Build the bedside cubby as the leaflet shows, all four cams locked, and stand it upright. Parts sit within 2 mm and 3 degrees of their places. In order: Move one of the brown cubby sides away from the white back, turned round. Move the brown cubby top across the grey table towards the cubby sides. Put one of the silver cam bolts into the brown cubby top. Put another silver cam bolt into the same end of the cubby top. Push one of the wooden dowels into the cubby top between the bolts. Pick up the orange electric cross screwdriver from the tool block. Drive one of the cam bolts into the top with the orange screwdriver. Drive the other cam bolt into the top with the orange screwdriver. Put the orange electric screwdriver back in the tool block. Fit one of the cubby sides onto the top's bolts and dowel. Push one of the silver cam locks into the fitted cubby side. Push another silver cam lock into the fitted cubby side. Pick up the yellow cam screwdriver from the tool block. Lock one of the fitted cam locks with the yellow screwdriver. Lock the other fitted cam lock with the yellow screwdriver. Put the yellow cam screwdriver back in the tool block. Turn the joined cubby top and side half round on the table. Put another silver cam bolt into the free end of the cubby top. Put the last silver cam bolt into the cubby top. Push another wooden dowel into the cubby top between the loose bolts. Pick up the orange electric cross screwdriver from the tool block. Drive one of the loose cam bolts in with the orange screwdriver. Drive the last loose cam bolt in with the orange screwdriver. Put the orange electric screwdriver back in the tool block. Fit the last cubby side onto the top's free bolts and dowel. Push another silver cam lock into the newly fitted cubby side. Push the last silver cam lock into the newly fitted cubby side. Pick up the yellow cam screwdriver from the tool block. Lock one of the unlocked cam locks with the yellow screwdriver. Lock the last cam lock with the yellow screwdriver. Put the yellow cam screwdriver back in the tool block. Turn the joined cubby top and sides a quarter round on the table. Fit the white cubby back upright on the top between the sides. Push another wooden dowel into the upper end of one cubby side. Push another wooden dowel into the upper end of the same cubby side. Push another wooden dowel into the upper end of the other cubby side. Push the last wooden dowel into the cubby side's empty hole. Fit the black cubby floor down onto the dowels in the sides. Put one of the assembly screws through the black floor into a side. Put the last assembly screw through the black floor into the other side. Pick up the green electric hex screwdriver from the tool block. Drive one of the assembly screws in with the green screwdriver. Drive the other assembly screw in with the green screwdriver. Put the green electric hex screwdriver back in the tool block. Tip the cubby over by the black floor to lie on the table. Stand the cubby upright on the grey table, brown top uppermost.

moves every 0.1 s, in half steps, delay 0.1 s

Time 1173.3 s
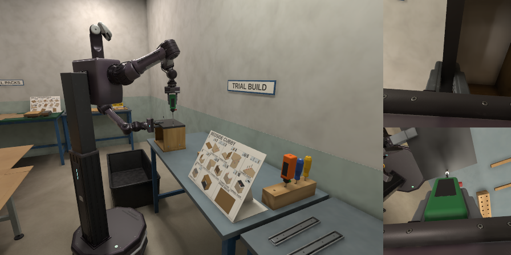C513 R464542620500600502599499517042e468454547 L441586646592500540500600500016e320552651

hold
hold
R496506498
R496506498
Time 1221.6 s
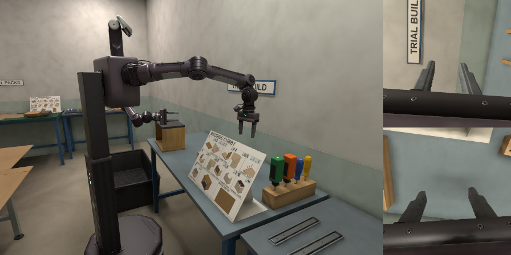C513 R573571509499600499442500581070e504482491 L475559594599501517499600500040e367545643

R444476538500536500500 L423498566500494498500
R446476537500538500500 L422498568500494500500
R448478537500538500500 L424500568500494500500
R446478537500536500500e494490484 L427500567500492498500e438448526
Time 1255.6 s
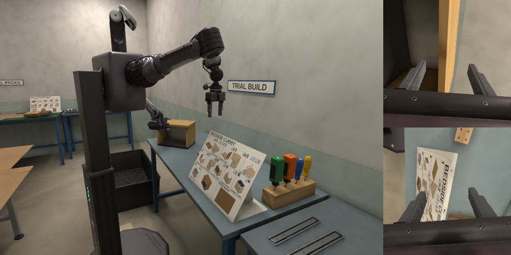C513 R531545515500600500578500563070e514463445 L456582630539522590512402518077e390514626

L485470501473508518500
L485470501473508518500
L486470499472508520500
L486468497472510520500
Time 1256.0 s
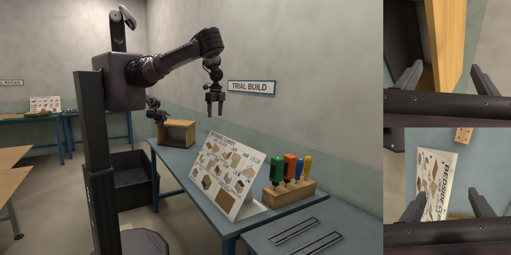C513 R531545515500600500578500563070e514463445 L453575630539545580527411536080e377505630

L486468499473510518500
L486466499475510519500
L486466499475508519500
L486468499475508519500e491468504
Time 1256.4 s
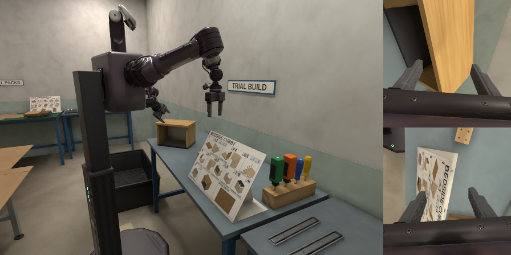C513 R531545516500600500578500563070e514463445 L450568630537566566544426551080e365506629

L484468496472508520500e494446509
L483466496472508520500e494438509
L483466496472508520500e494440507
Re501498504 L481468495472508520500e496440501
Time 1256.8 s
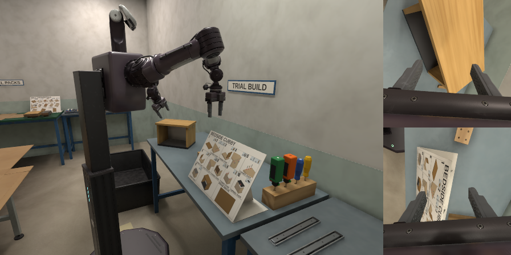C513 R531545516500600500578500563070e514463445 L447561630529582549557444561080e362495630

L483466496472508520500e500440498
L483464496472508520500e502442499
L483464496473508518500e507444496
L483464496473510518500e514440493
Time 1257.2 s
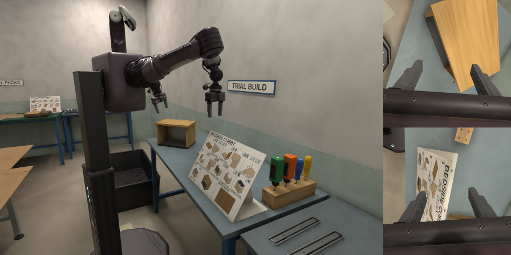C513 R531545516500600500578500563070e514463445 L443554629518594528568467566080e361482630

L481464495472510520500e518438492
L483464496473508518500e525440490
L485470494478506515500e521450491
L489476495485504511500e520464493
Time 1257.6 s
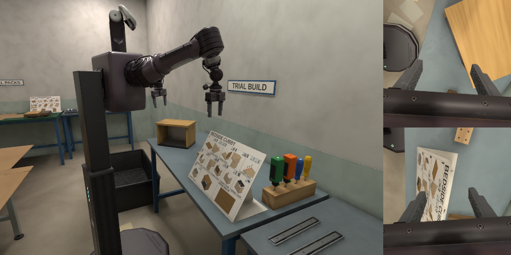C513 R531545516500600500578500563070e514462445 L440546629505600507575491565080e363469628

L492486498492502506500e515480496
hold
hold
hold
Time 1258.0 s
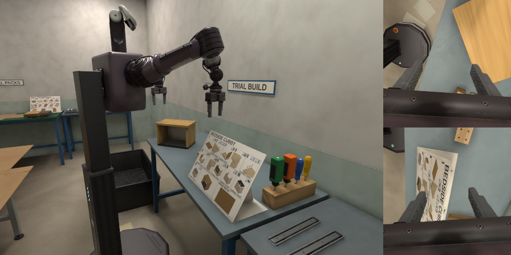C513 R531545516500600500578500563070e514463445 L438543629500600500577500564080e365464627

hold
hold
hold
L501498496
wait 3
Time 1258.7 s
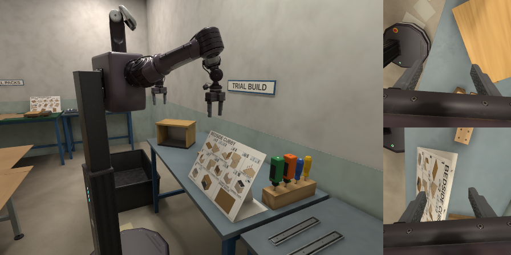C513 R531545516500600500578500563070e514463445 L439543628500600500577500564080e366464627

hold
hold
hold
hold
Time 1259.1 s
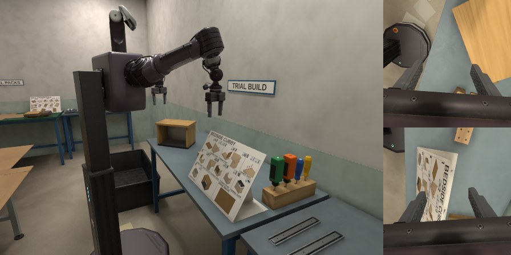C513 R531545516500600500578500563070e514463445 L439543628500600500577500564080e366464627

hold
hold
hold
hold
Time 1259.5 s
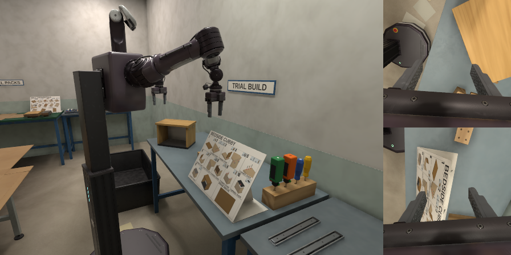C513 R531545516500600500578500563070e514463445 L439543628500600500577500564080e366464627

done
